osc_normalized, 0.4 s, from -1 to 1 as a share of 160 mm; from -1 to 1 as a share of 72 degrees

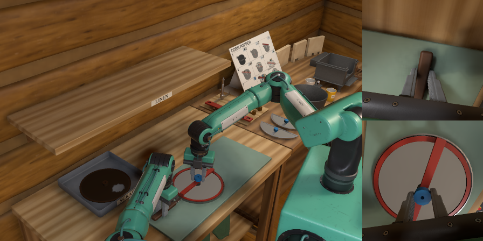R 533 -208 52, 0 1 -100, -96 -29 0, 30. L 575 -9 28, 0 1 -100, 98 -20 0, 21. Base. Camera 47 826 1010, 41 -75 -52, -87 -49 1

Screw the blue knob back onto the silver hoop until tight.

[-0.002, -0.002, -0.001, 0.000, 0.000, -0.359, 0.69, 0.000, 0.000, 0.000, 0.000, 0.000, 0.000, 0.78, 0.000, 0.000, 0.000]
